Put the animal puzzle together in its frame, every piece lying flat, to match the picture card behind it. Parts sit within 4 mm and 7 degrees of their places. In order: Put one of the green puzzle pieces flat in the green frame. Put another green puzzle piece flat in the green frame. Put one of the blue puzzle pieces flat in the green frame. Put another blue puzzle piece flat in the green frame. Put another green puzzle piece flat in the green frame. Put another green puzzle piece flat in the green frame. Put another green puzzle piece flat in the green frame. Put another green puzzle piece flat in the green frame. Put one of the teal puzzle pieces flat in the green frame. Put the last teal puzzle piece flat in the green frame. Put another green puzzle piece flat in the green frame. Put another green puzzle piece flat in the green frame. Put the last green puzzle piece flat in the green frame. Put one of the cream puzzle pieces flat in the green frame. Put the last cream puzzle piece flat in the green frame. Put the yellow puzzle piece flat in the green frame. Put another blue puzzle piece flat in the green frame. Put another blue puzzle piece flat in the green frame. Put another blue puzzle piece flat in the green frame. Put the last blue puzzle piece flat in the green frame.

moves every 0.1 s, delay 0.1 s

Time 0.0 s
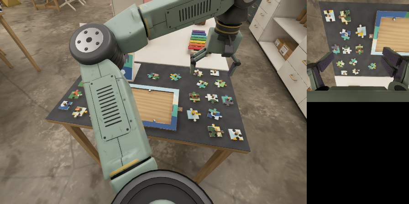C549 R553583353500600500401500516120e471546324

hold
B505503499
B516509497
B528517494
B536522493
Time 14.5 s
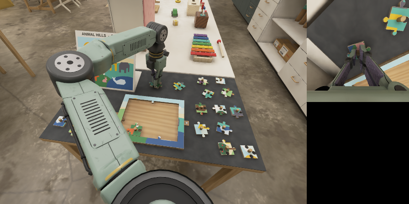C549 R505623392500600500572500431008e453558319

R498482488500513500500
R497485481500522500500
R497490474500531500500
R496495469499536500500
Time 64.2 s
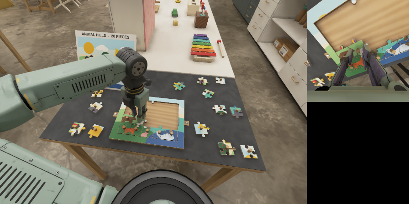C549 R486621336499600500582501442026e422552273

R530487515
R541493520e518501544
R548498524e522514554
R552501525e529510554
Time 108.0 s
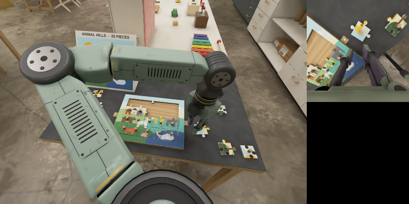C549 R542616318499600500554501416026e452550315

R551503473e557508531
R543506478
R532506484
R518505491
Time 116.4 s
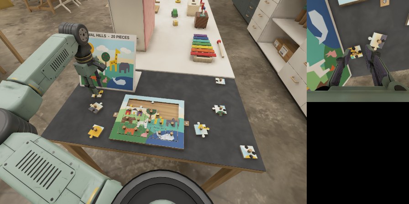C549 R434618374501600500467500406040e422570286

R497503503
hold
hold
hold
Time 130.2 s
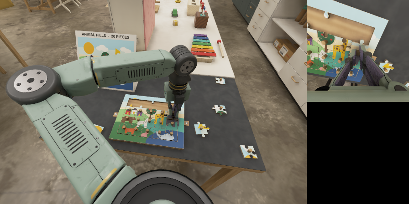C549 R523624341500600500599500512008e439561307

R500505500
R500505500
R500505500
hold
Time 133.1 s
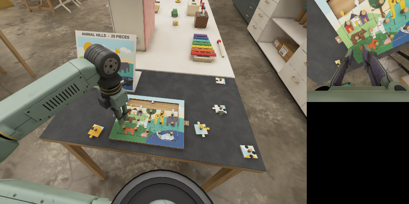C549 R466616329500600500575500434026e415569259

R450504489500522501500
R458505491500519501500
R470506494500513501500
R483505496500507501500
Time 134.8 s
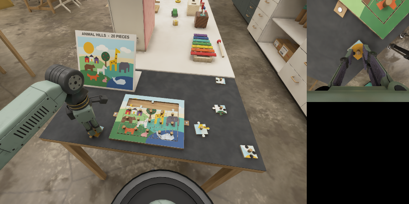C549 R442627325500600500548500412026e414576239

R500501500
hold
hold
hold
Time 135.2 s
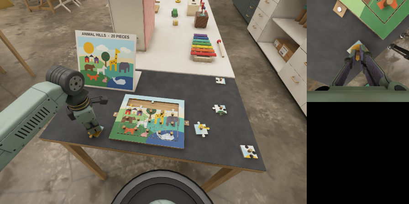C549 R442627325500600500548500412009e413576239

hold
hold
R500499500
R500494500
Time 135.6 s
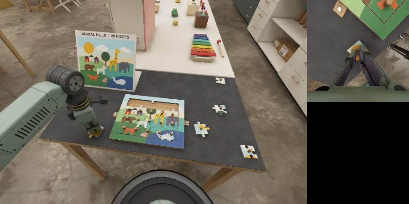C549 R442627325500600500548500412008e413576239

R500489500
R502484501500498500500
R504481504500494500500
R510482510499485500500
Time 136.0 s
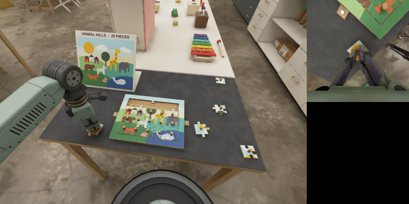C549 R443622325500600500550501413008e414574240

R516485517500476500500
R522490524500468500500
R526495528500462500500
R528498530500459500500
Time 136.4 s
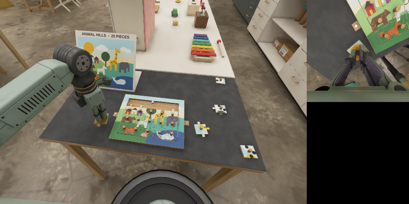C549 R451616333500600499580500440008e414567250

R528499530501458500500
R529500529501458500500
R528500529501459500500
R528501529501458500500
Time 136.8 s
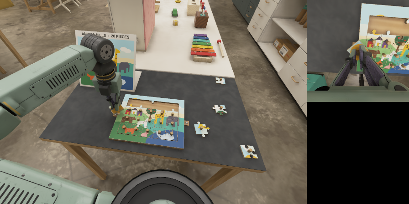C549 R464616346500600499600500499008e418560267

R526503528501460500500e513493534
R523505524501465500500
R519507520501471500500
R512509512501482500500
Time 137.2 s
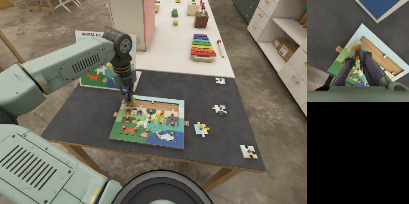C549 R475618358499600499585501553008e424556282

R506510505500492499500
R502510502500497499500
R500509501
R500506500
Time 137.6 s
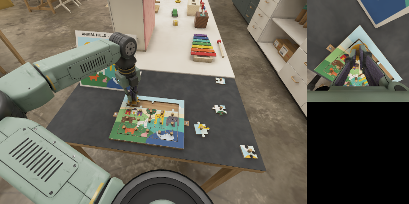C549 R477622360500600500577500563008e425557286

hold
hold
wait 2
R500501500500499500500
R500502499
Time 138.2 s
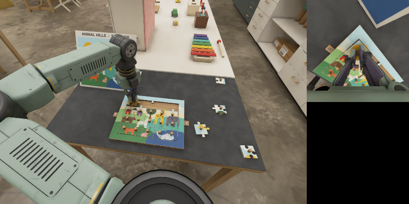C549 R477623360500600500577500563008e425557287

R500504499500499500500
R500506500
R500506500
R500507500
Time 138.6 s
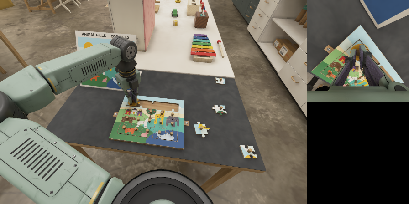C549 R477625360500600500577500564008e425558287

hold
R500501500
hold
hold
R500501500500500500518
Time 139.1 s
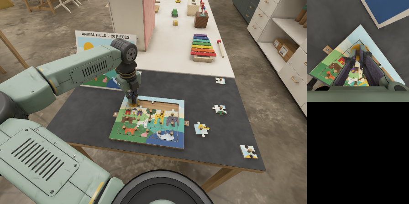C549 R477626360500600500577500564008e425559287

hold
hold
hold
hold
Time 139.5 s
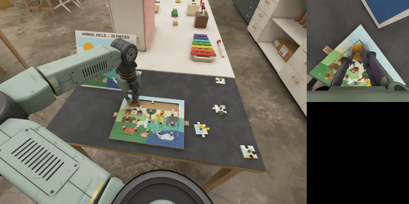C549 R477626360500600500577500564026e425559287

hold
R500497500
R500491500
R501485499
R504482498
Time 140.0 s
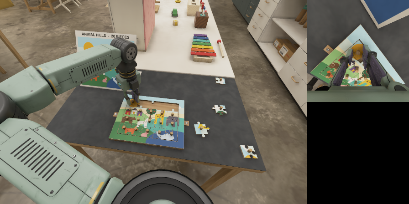C549 R477625360500600500577500564026e425558287

R513483494500501500500
R525485487500502500500
R537490481500502500500
R547495476500503500500
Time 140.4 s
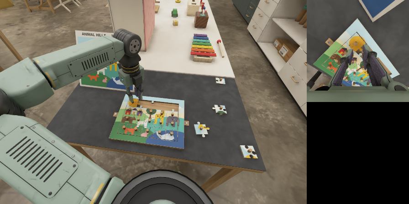C549 R483617357500600500577500563026e427553286

R551499474500504500500
R554501472499504500500
R554500472499503500500e517495524
R554500472500503499500e517510530
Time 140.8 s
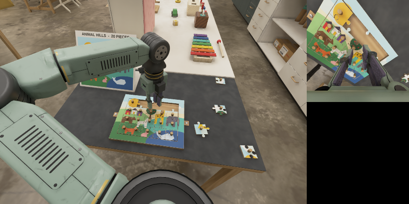C549 R508616344499600500581501559026e434548296

R554500472500504499500e521512534
R553500473499504499500e529501533
R553500472499504500500e535493532
R553500472500503500500e539500535
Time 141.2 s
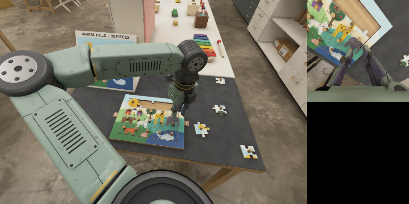C549 R529616333499600500584500555026e443550307

R554500473500503499500e543509537
R554501473500504499500e549506534
R553500473500504499500
R554500472499504499500
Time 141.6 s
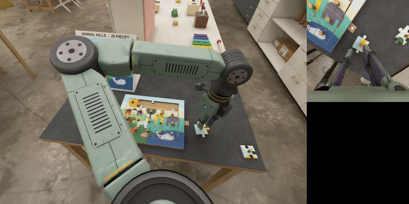C549 R552616321499600500587501550026e463551322

R553501473499503499500
R554502473500503499500e561498515
R548503475500503499500e555515515
R540505479500503499500e547518511
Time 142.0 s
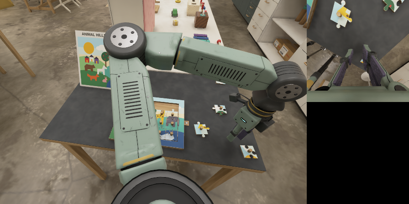C549 R576617308499600500589501545026e489548331

R530506485e535510505
R516505492500501500500
R507503497
hold
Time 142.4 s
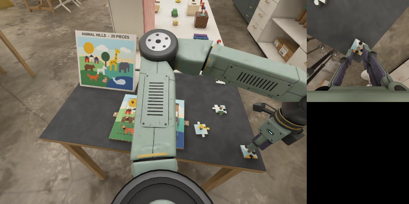C549 R589619301499600500590501543026e506553333

R500500500500500499500
hold
hold
hold
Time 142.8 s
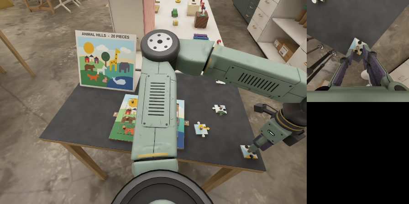C549 R590619301500600500591500542026e506553333

R499506500
R498513500
R498516500
R499516500
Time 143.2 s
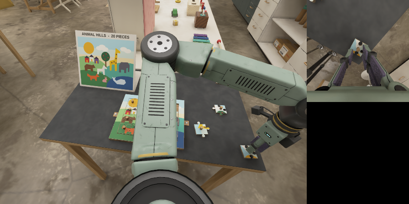C549 R589623301500600500591500542026e506554334

R500513500
R500508500500500500474
R499504500
hold
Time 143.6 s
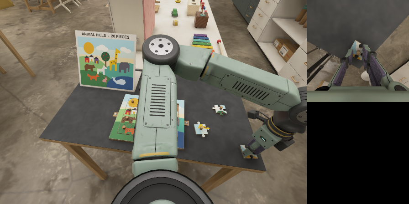C549 R589628301500600500590500543023e506556334

hold
hold
hold
R500499500
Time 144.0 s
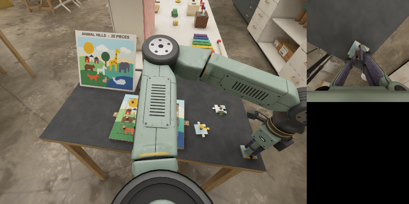C549 R589628301500600500590500543008e506557334

R500494500
R500488500
R498483502500501500500
R493481505500504500500
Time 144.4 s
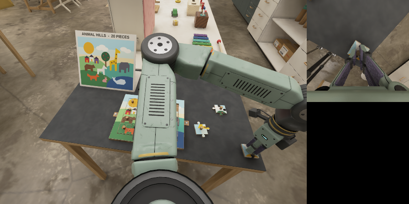C549 R589624301500600500591500542008e506555334

R481483511500509500500
R469485517500514500500
R458490524500520500500e450510497
R450495528500523501500
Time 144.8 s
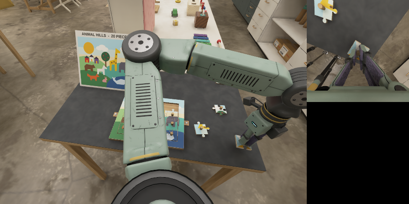C549 R576617308501600500598499522008e489555333

R447499531500525501500
R446500531500526501500
R447500530500525501500
R446500531500525501500e448522477
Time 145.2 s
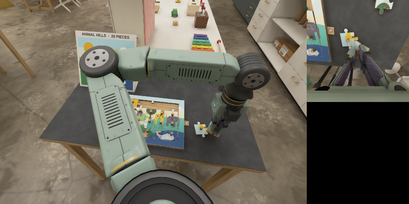C549 R553616322501600500599499484008e462563326

R447500530500525501500e454521475
R446501532500526501500e456515471
R447501531500525501500e461497467
R447500531501525501500e465498467
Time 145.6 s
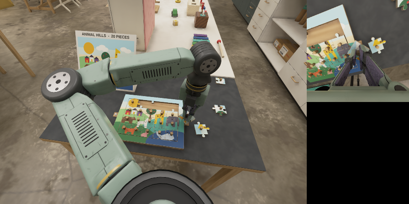C549 R529616335500600499585499448008e443568313

R446500531501526500500e470500468
R445501531500526500500e474494468
R447501531500525501500
R450502529501524501500
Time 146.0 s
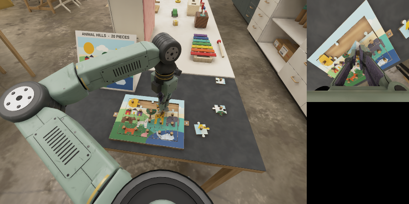C549 R509616347501600499563499423008e433567302

R454505526501522501500
R463507521501518500500
R478509513500511500500
R490511507500506501500
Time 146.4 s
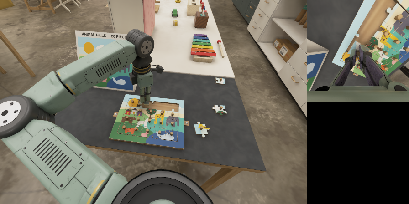C549 R490619358501600499537499407008e427572294

R498511503
R500510501
hold
R500502500
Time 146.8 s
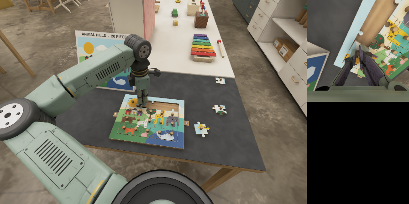C549 R489623359500600500535500406008e427574295

hold
hold
hold
R501499500500499500500
R501500500500497500500
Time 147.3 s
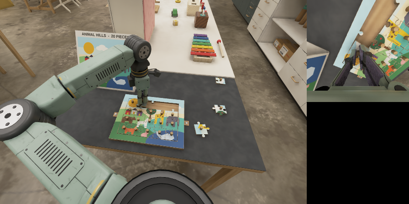C549 R489623359500600500535500406008e427574295

R501501500
R501502500500499500500
R500504499500499500500
R500505499
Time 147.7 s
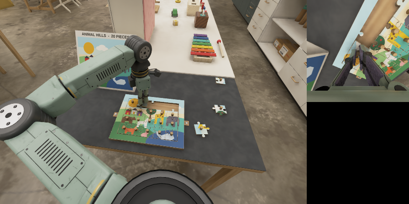C549 R489624359500600500538500407008e427574295

R500505500
R500505501
R500504501
R500501500
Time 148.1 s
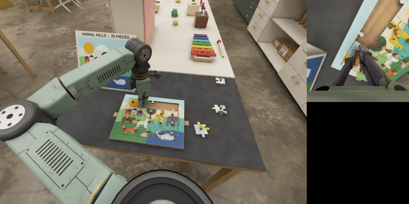C549 R489626359500600500538500408008e427575295

hold
hold
R500500500500500500518
hold
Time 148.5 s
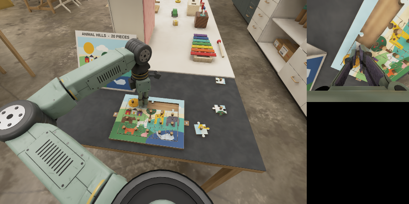C549 R489626359500600500538500408008e427575295

hold
hold
hold
hold
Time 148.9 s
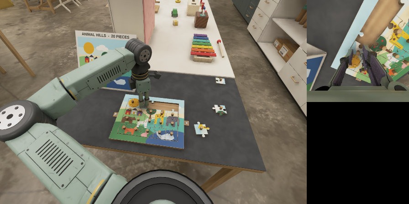C549 R489626359500600500538500407026e427575295

R500499500
R500494500
R501488500
R503484500
R508482499
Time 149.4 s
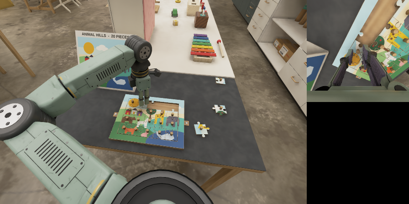C549 R490622359500600500538500408026e427573295

R522483498
R536488497
R549493497
R558498496
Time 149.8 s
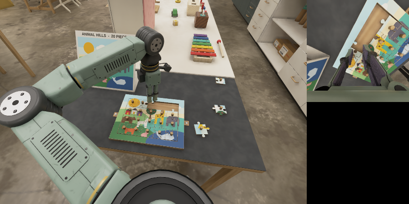C549 R501616358500600500538500408026e431569300

R563500495e533497536
R564500495e537499536
R561500495
R563500495
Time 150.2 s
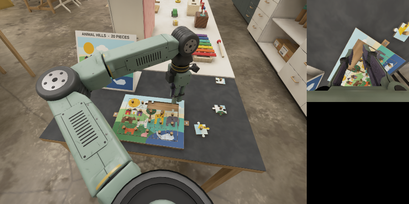C549 R528616356499600500538500407026e446567315

R564500495
R563501495
R563501494
R560503495
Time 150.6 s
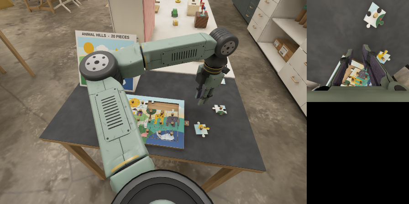C549 R556616353499600499538500408026e467564328

R552504496501500499500
R543506497
R526505499
R513504500
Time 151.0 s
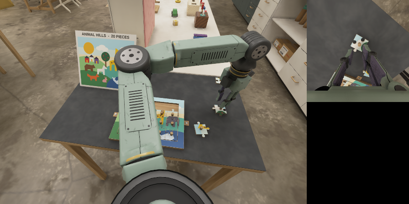C549 R578618351499600500538500408026e488564335

R503503500
R500501500
hold
hold
hold
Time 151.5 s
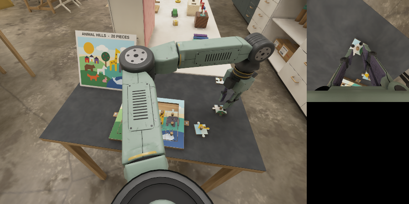C549 R580619351500600500538500408026e491564335

R499506501
R499513501
R499517501
R499517501
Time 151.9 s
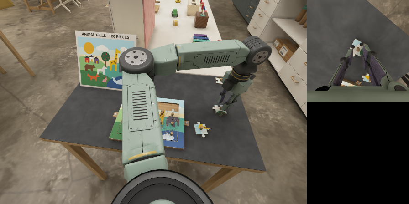C549 R579623351500600500538500408026e490565335

R499513500
R500508500500500500474
R500504500
hold
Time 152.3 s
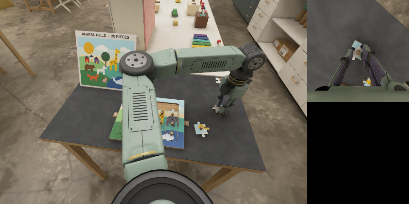C549 R579628351500600500538500408021e490568336

R500500500
hold
hold
hold
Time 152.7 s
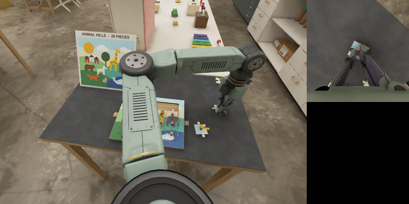C549 R579628351500600500538500408008e490568336

hold
R500499500
R500494500
R500488500
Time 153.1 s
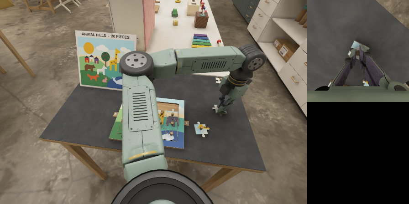C549 R579627351500600500538500408008e490568336

R497483500e498496499
R491481501
R477483502
R463485502500501500500
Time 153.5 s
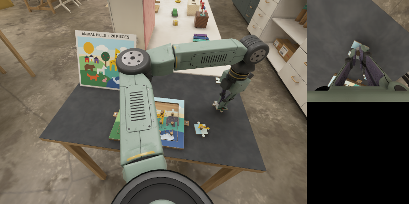C549 R576620352500600500538500408008e488566335

R450490503
R440495504
R438498504499501501500
R437500504
